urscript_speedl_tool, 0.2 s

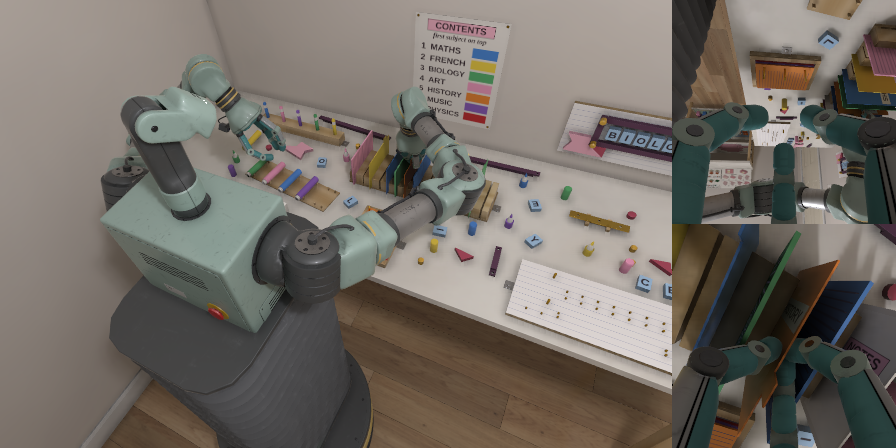R 139 890 951, 11 97 21, 88 0 -47, 0, tips 0 -10 146, 6 3 146, -6 4 146. L -234 724 859, 54 82 -21, -6 29 96, 29, tips 0 23 147, 19 -11 147, -20 -11 147. Base. Camera 996, -8 77 63, 99 10 0

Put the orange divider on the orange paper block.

speedl(in_tool([0.026, -0.001, -0.142, 0.00, 0.00, 0.00]), a=5) # right
rq_move(255) # right
set_thumb([0.000, 0.000, 0.000]) # right
set_index([0.000, 0.000, 0.000]) # right
set_middle([0.000, 0.000, 0.000]) # right
speedl(in_tool([0.000, 0.000, 0.000, 0.00, 0.00, 0.00]), a=5) # left
rq_move(202) # left
set_thumb([0.000, 0.000, 0.000]) # left
set_index([0.000, 0.000, 0.000]) # left
set_middle([0.000, 0.000, 0.000]) # left
set_base([0.000, 0.000, 0.00])
